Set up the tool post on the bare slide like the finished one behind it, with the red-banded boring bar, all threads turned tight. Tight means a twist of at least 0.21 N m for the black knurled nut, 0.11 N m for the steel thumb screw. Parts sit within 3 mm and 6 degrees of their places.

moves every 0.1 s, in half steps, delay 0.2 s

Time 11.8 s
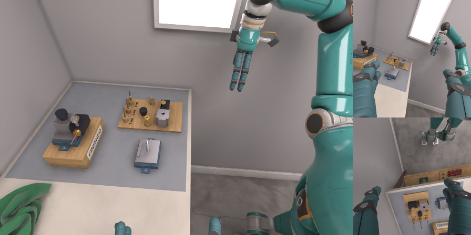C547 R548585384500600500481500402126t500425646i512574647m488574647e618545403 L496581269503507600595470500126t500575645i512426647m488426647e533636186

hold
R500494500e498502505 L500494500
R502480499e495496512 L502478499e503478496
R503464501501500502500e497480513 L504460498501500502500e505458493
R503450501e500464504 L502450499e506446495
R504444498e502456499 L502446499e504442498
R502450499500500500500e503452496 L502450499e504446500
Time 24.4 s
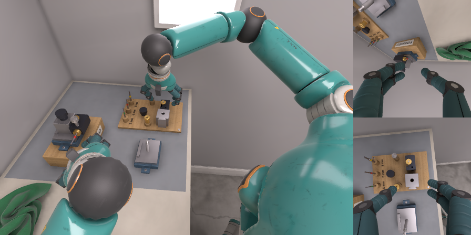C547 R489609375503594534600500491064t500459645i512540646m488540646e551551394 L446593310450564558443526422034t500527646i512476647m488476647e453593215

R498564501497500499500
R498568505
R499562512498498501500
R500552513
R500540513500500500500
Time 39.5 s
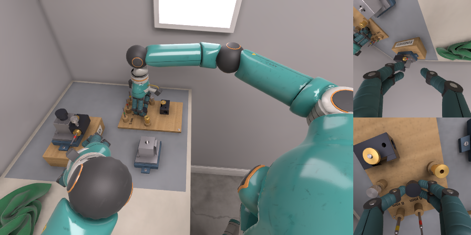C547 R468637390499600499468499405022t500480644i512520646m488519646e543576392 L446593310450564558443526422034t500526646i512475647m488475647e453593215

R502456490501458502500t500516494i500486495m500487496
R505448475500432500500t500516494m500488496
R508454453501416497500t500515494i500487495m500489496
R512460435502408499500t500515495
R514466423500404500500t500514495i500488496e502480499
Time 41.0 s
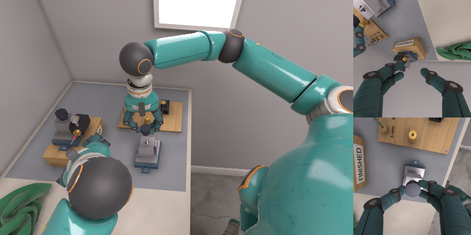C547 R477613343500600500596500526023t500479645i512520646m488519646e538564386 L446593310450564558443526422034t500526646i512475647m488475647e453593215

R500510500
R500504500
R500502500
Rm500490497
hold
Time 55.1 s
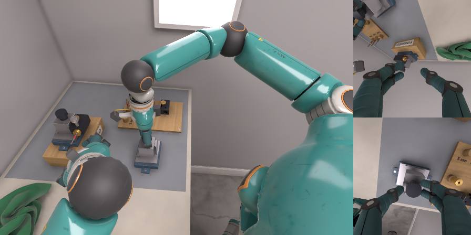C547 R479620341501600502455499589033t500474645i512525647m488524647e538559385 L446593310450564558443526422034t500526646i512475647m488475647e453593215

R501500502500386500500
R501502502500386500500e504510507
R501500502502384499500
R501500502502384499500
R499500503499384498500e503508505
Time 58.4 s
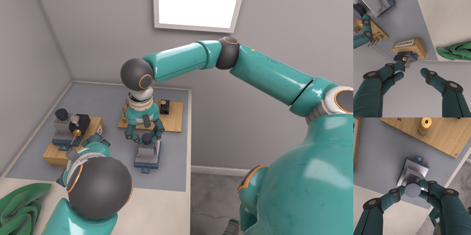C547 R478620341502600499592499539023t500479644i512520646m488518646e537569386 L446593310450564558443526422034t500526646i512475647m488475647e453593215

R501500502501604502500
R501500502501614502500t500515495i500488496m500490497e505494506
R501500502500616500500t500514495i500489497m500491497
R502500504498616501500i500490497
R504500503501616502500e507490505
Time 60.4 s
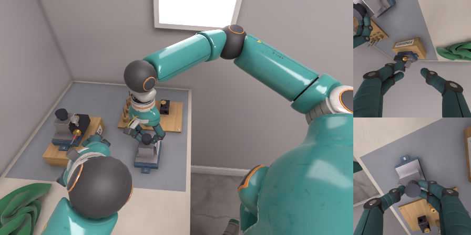C547 R479620341500600502425499566023t500479645i512520646m488519646e538560385 L446593310450564558443526422034t500526646i512475647m488475647e453593215

R498500496499616503500t500514495
R498500496501616502500
R498498496500616500500e500488496
R496498497500616500500
R497498499500590500500
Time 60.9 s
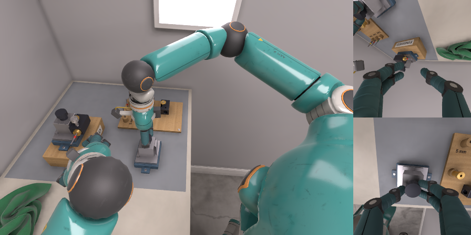C547 R478620341502600500524499597023t500479645i512520646m488519646e538557384 L446593310450564558443526422034t500526646i512475647m488475647e453593215

R499498498499542503500
hold
R499498498500500500500t500513495i500488496m500490497
Rt500514495i500487496m500489497
R499498498500500500500
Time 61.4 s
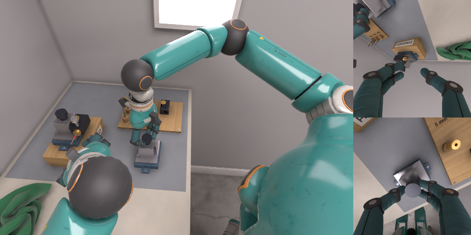C547 R478620341502600500551499586023t500479645i512520646m488519646e538556384 L446593310450564558443526422034t500526646i512475647m488475647e453593215

Rt500507498i500493498m500494498
Rt500499500i500499500m500499500
Rt500498500i500501500m500501500
Rt500497500i500503500m500503500
Rt500497500
Rt500499500
Ri500501499m500501499
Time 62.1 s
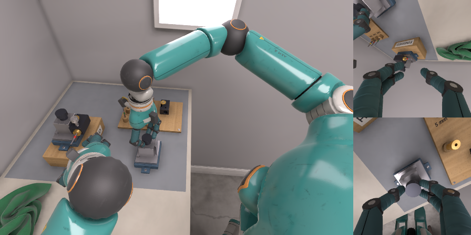C547 R478620341502600500551499586030t500476645i512524647m488522647e538556384 L446593310450564558443526422034t500526646i512475647m488475647e453593215

hold
R500502500500474500500
R502502499500428500500m500501500e500500500
R503500501502394499500
R503498501502384499500
R502502499499382498500t500499500m500501500
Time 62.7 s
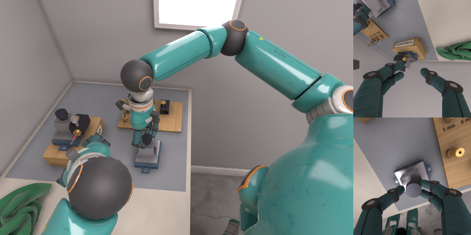C547 R478620341501600501507499600031t500476645i512525646m488523646e538556384 L446593310450564558443526422034t500526646i512475647m488475647e453593215

R503502501499384498500
R503500501500384500500e503506505
R501500502502384499500
R501498502502384499500
R501500502499382498500
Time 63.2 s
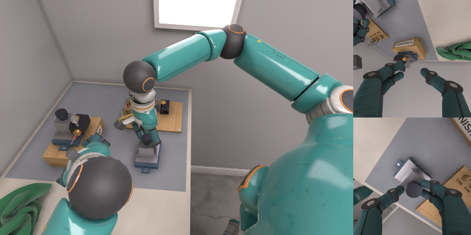C547 R479620341500600502420499560032t500475645i512525646m488524646e538560385 L446593310450564558443526422034t500526646i512475647m488475647e453593215

R501500502499382498500e503508505
R499500503500384500500
R499500503502384499500
R499500503502384499500t500499500m500501500e501508502
R498500501499382498500i500500501m500501501
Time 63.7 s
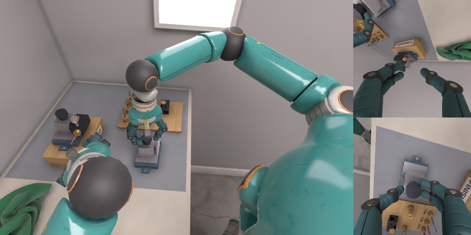C547 R479620341498600500410498456033t500475645i512525646m488524646e539563387 L446593310450564558443526422034t500526646i512475647m488475647e453593215

R498500501499382498500
R498502501502382499500e498508501
R498500501502384499500
R500500500499384498500
R499500498499382498500e496508497
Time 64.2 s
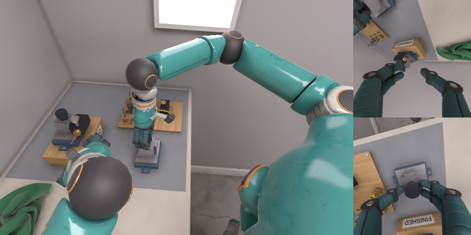C547 R478620342498600499498499400034t500474645i512525647m488525647e539566387 L446593310450564558443526422034t500526646i512475647m488475647e453593215

R497500499500408500500
R497500499500454500500
R500500500
hold
hold
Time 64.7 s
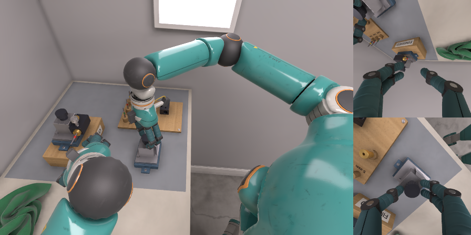C547 R478620341500600497567498426034t500474645i512525647m488525647e538567387 L446593310450564558443526422034t500526646i512475647m488475647e453593215

Rt500504501i500494500m500494500
hold
Rt500505500
Rt500503499i500498499m500498499
R500502500500526500500t500507497i500495498m500496498
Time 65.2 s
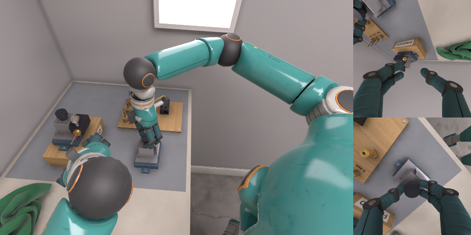C547 R478620341500600497567498426027t500476646i512520647m488521647e538567387 L446593310450564558443526422034t500526646i512475647m488475647e453593215

R502502499501574502500t500509496i500494497m500494497e503490501
R503500501501606502500t500511496i500492497m500493497
R503498501500616500500t500516494i500489496m500490497
R502500499498618501500t500519492i500487495m500486495
R504498498501618502500t500519492i500486495e502486499
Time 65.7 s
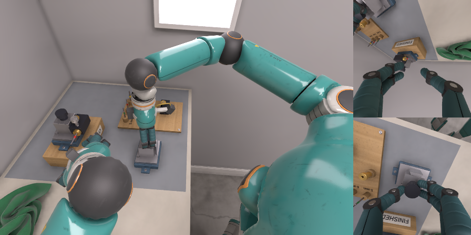C547 R478621342498600499493498400023t500479645i512519646m488520646e539566387 L446593310450564558443526422034t500526646i512475647m488475647e453593215

R504498498500618500500t500520492i500485495m500484495
R504498498498618501500
R504498498500618500500e501484497
R501498497500618500500
R501498497500618500500t500517494m500484495
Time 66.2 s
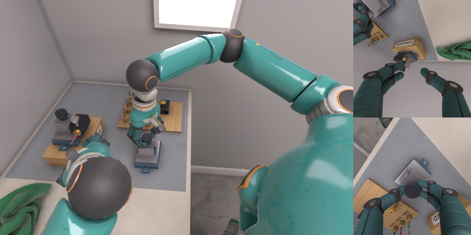C547 R479621341498600500413498451022t500480644i512519646m488520646e539563387 L446593310450564558443526422034t500526646i512475647m488475647e453593215

R501498497501618502500
R501498497501618502500t500515494i500487495m500486495e496486493
R501498497500618500500t500514495i500488496
R502498499498618501500t500512495i500489496m500487495
R502498499498618501500t500512496m500488496e497488495
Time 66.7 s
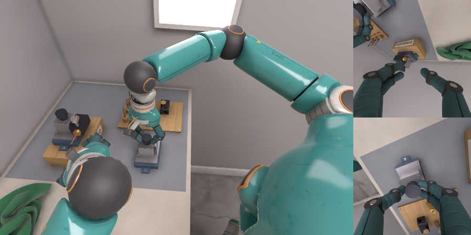C547 R478621341500600502423499564023t500480645i512519646m488521646e538560385 L446593310450564558443526422034t500526646i512475647m488475647e453593215

R502498499500618500500t500511496i500490497
R505500502500618500500m500485495
R507500501500620500500i500492497e504484498
R504500500500618500500t500510496
R505500497500592500500i500493497m500487496
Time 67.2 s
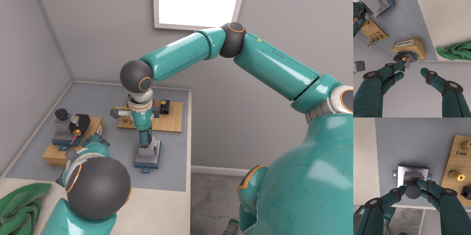C547 R478620341501600501512499599022t500480645i512517646m488521646e538557384 L446593310450564558443526422034t500526646i512475647m488475647e453593215

R507500496499546498500
Rt500512496i500491497
Rt500513495i500490497
R504500495500502500500t500514495m500487496
hold
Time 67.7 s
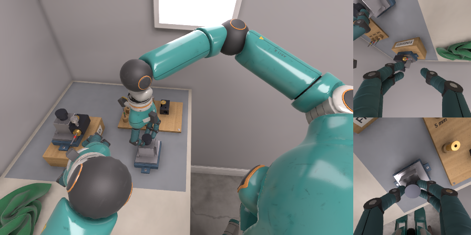C547 R478621341502600500551499586023t500479645i512518646m488520646e538556384 L446593310450564558443526422034t500526646i512475647m488475647e453593215

hold
Rt500507498i500495499m500493498
Rt500500499i500499500m500499500
Rt500498500i500502500m500501500
Rt500497500i500503500m500503500
Rm500503500
Rt500498500i500501499
Rt500499500
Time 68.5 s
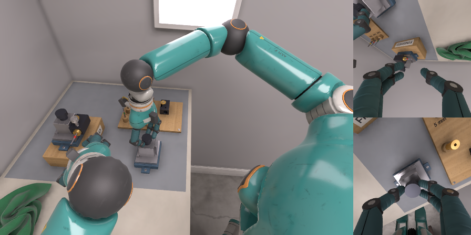C547 R478620341502600500552499585029t500476645i512522647m488522646e538556384 L446593310450564558443526422034t500526646i512475647m488475647e453593215

hold
R500500500500474500500
R502500499500428500500
R502500499500396500500i500499500
R502500499501386497500i500498500e497506499
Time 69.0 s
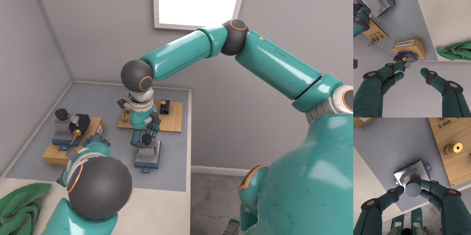C547 R479620341501600500519499598031t500475645i512523646m488524647e538557384 L446593310450564558443526422034t500526646i512475647m488475647e453593215

R502500499501388497500
R502498499500386500500
R503500501500410500500
R501500502500458500500i500497499
R500500500500490500500
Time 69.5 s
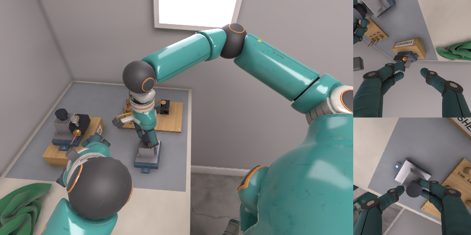C547 R479620341500600502436499577031t500475645i512524646m488524647e538560385 L446593310450564558443526422034t500526646i512475647m488475647e453593215

Ri500496499
hold
Rt500504500i500501500m500495500
hold
Rm500495500
Rt500504501m500501500
Ri500501501m500501500
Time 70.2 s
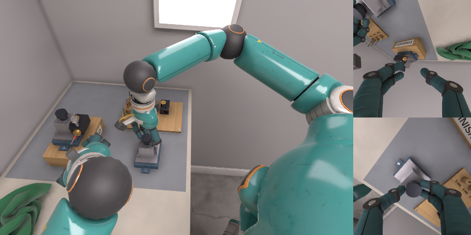C547 R479620341500600502432499574027t500479646i512524646m488523647e538560385 L446593310450564558443526422034t500526646i512475647m488475647e453593215

Rt500504499i500497500m500494499
Rt500514494i500487497m500484495
Rt500521490i500481494m500478492
R500500500500502500500i500483494
R500500500500508500500t500522490i500483494m500479492
R500500500500510500500
Rt500525488i500481493m500477491
Rt500527486i500479492m500474490
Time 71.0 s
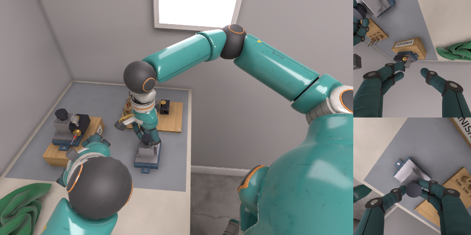C547 R479621341500600502435499576022t500482645i512522646m488521647e538560385 L446593310450564558443526422034t500526646i512475647m488475647e453593215

Rt500530483i500477491m500472488
hold
R500500500500518500500t500530484
R500498500500550500500e501488497
R500498500500556500500
R497498499498532501500
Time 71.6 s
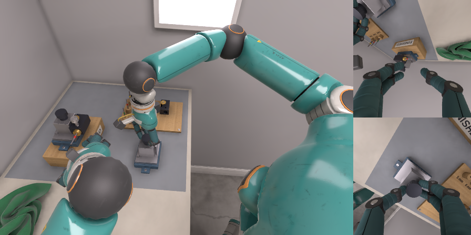C547 R479621341501600502449499586021t500482645i512522646m488519646e538559385 L446593310450564558443526422034t500526646i512475647m488475647e453593215

hold
hold
R499500498500522500500
R499500498500540500500
R500500500500530500500
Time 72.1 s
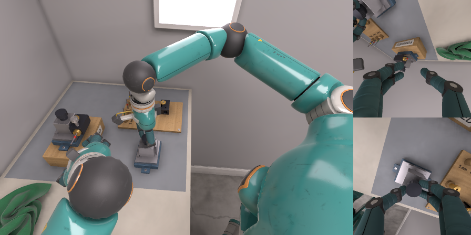C547 R479621341501600501465499594021t500482645i512521646m488520647e538559385 L446593310450564558443526422034t500526646i512475647m488475647e453593215

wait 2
Rt500523489i500484494m500478492
Rt500508497i500494498m500492498
R504498500t500499500i500501500m500501500
Rt500498500i500502500m500502500
Rt500497500i500503500m500503500
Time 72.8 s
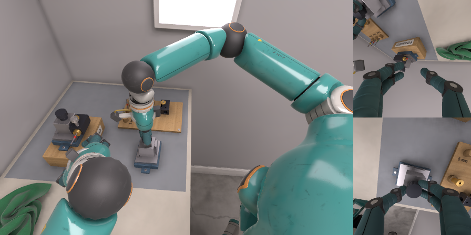C547 R478620340501600501476499597023t500481645i512520646m488522647e538558385 L446593310450564558443526422034t500526646i512475647m488475647e453593215

R503500501t500497500i500503500m500504500
Rt500486500i500512500m500511500
Rt500479500i500522499m500518499
Rt500479500i500519500m500518499
Ri500512500
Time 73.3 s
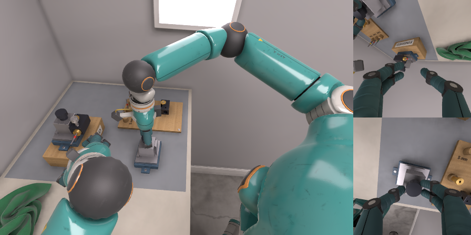C547 R479620341501600501477499597048t500468645i512533646m488533647e538558385 L446593310450564558443526422034t500526646i512475647m488475647e453593215

Rm500506500
Ri500501500
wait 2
R500498500
hold
R500496500
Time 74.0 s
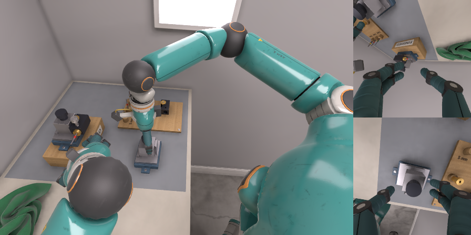C547 R479620341501600501477499597073t500455645i512545646m488545647e538558385 L446593310450564558443526422034t500526646i512475647m488475647e453593215

R500492500
R501482502500502500500
R504470512500504504500
R510464529500508509500
R520480557499512512500
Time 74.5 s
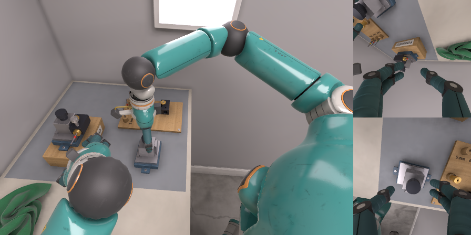C547 R479615342499600501480499598073t500455645i512545646m488545647e539556385 L446593310450564558443526422034t500526646i512475647m488475647e453593215

R526500581498512514500e570496558
R530510593497512515500
R531508592497512515500
R531510592497512515500
R530510593497512517500
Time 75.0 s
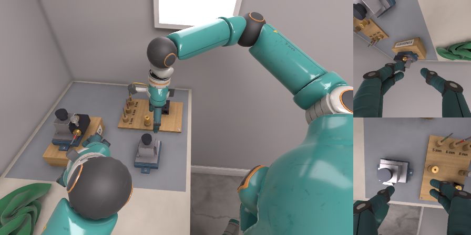C547 R486615362486599500490499600073t500455645i512545646m488545647e558556400 L446593310450564558443526422034t500526646i512475647m488475647e453593215

R530510593497514515500
R530510593497514515500e583506527
R529510591495512516500e583504521
R529512586497510515500
R522518565497510511500
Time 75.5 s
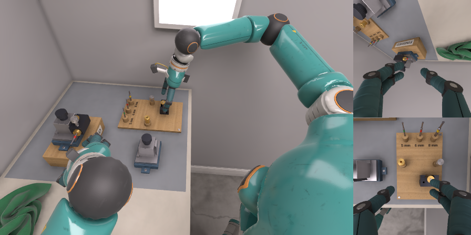C547 R494618390470595499504502600073t500455645i512545646m488545647e582559409 L446593310450564558443526422034t500526646i512475647m488475647e453593215

R511520535496506506500
R503518514499502503500
R502512504
R500506500
R500504500
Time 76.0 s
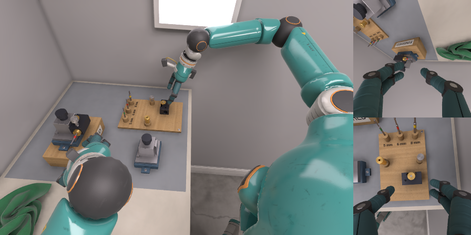C547 R496622397466594499507504600073t500455645i512545646m488545647e590561411 L446593310450564558443526422034t500526646i512475647m488475647e453593215

hold
hold
hold
R496510497
R492524497498500501500
R486540498
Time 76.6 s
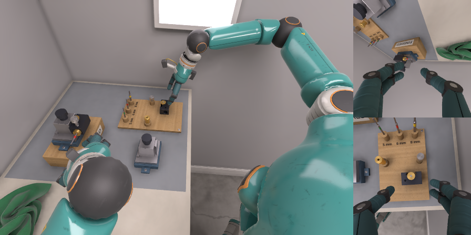C547 R496622397466594499507504600073t500455645i512545646m488545647e589562411 L446593310450564558443526422034t500526646i512475647m488475647e453593215

R481546498
R482544500
R487538500
R491526500
R493516499
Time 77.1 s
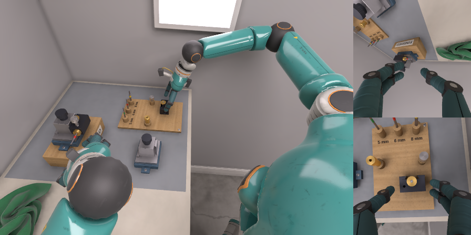C547 R492633397466594498507505600073t500455645i512545646m488545647e585567411 L446593310450564558443526422034t500526646i512475647m488475647e453593215

R496508500
hold
hold
hold
Rt500509500i500491500m500492500
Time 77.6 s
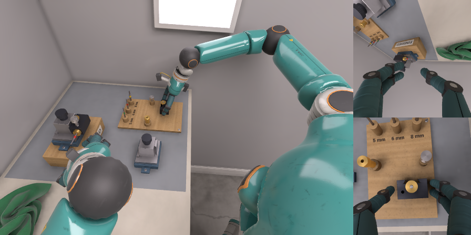C547 R491636397465594498507505600073t500455645i512545646m488545647e584568411 L446593310450564558443526422034t500526646i512475647m488475647e453593215

Rt500512500i500488500m500488500
Rt500512500i500488500m500488500
Rt500504500i500497500m500497500
Rt500515497i500489498m500489498
Rt500528491i500480495m500480495
Rt500534488i500474493m500474493
Ri500475494m500475494
Rt500534488i500472493m500473493
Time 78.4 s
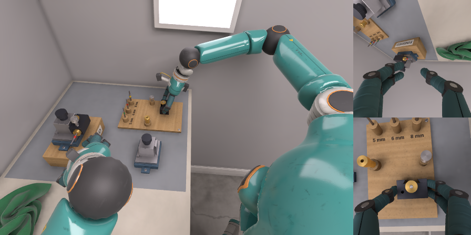C547 R491637397465594498507505600054t500465645i512536646m488536646e584569411 L446593310450564558443526422034t500526646i512475647m488475647e453593215

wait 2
R500490500
R501478497e502486499
R500458487497500499500e501476497
R500448469496500500500
R498450436496498500500
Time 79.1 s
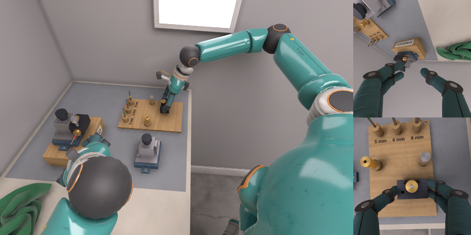C547 R491631395466594497507506600053t500465645i512536646m488536646e584566411 L446593310450564558443526422034t500526646i512475647m488475647e453593215

R499460406493498499500
R499464393493498499500
R500468390493498499500e462482488
R498468391493498499500e460480487
R499466393493498499500e453482483
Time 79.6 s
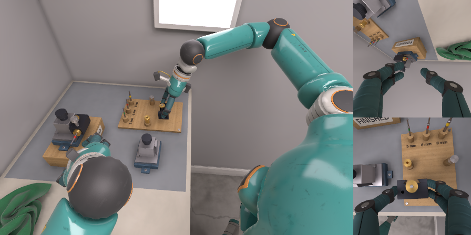C547 R491622371466594491506511599053t500465645i512536646m488536646e578561409 L446593310450564558443526422034t500526646i512475647m488475647e453593215

R499466393493498499500e450484481
R499468397493498499500e451480478
R500486426496498500500
R501504459496498500500
R501510484
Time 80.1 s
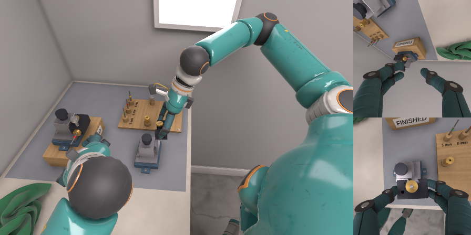C547 R491614344467593486504516599053t500465645i512536646m488536646e565557403 L446593309450564558443526422034t500526646i512475647m488475647e453593215

R500508496
R500506500
hold
hold
hold
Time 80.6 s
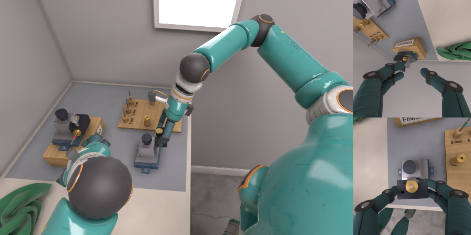C547 R491617342467593484504518598053t500465645i512536646m488536646e564558403 L446593310450564558443526422034t500526646i512475647m488475647e453593215

hold
R500502500
R500506500
R500506500499500503500
R499504498
R500504500
R500504500
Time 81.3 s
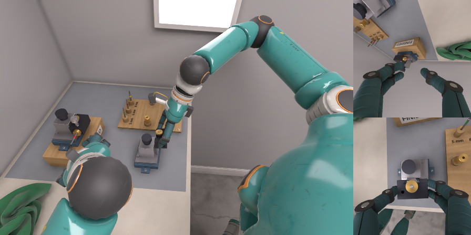C547 R491619342466593484504518598053t500465645i512536646m488536646e564559404 L446593310450564558443526422034t500526646i512475647m488475647e453593215

R500504500
R499504498
R500502496
R500500496
R499500494
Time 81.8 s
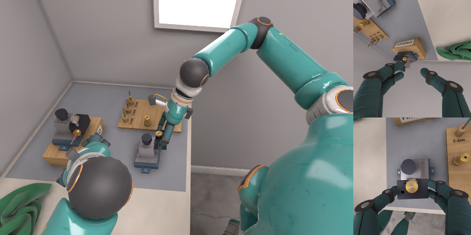C547 R491620342466593484504519598053t500465645i512536646m488536646e563560404 L446593310450564558443526422034t500526646i512475647m488475647e453593215

R497500495
R498500496503502501500
R500500496505502502500
R500502496512502501500
R500504496517504503500
